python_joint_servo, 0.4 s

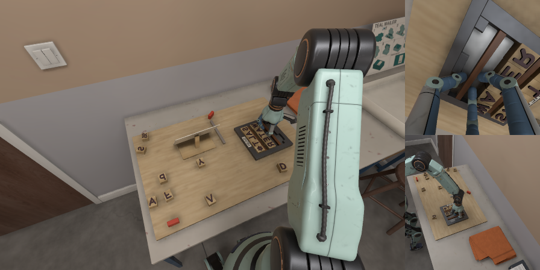R joints 35 43 92 3 38 -127, 434 -329 33, 0 -5 -100, -1 100 -5, 25, tips 0 -21 147, 17 9 146, -19 10 147. Torso joints 287. Base. Camera 41 180 711, 56 -25 -79, -40 -92 0
arm.servo_j([0.606, 0.759, 1.599, 0.048, 0.659, -2.219])
arm.gripper.move(0.025)
arm.move_thumb(0.000, -0.021, 0.147)
arm.move_index(0.017, 0.009, 0.146)
arm.move_middle(-0.019, 0.010, 0.147)
torso.move(0.287)
base.move(0.000, 0.000, 0.000)

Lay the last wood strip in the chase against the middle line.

arm.servo_j([0.648, 0.785, 1.542, 0.181, 0.766, -2.350])
arm.gripper.move(0.034)
arm.move_thumb(0.000, -0.025, 0.147)
arm.move_index(0.025, 0.014, 0.147)
arm.move_middle(-0.022, 0.012, 0.147)
